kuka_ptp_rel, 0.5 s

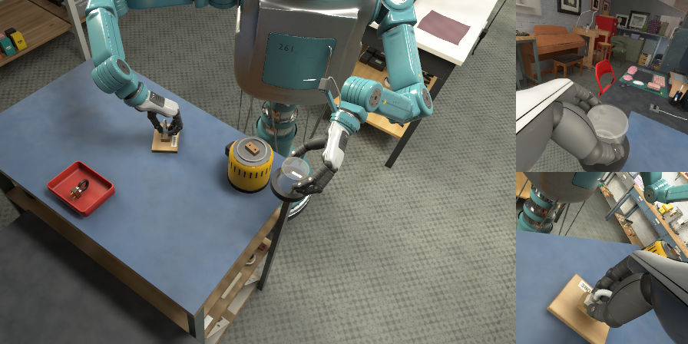R joints 83 80 -83 101 123 -75 -81, 393 -362 40, 0 0 -100, -7 100 0, 8, tips 15 32 124, 22 55 125, 4 56 125. L joints 71 13 -48 93 34 -69 89, 625 -42 196, 18 -75 -64, -97 -23 -1, 53, tips 16 -14 124, 21 -81 125, 3 -82 125. Torso joints 290. Base. Camera 1117 -178 851, -60 7 -80, -2 99 10

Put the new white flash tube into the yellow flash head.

R: PTP_REL {A1 1.36, A2 0.33, A3 1.40, A4 0.41, A5 0.39, A6 -2.16, A7 1.58}
R: GRIP(0.0)
R: SET_thumb({thumb_x -0.1, thumb_y 1.0, thumb_z -0.3})
R: SET_index({index_x -0.1, index_y -1.1, index_z -0.5})
R: SET_middle({middle_x 0.0, middle_y -1.3, middle_z -0.3})
L: GRIP(38.2)
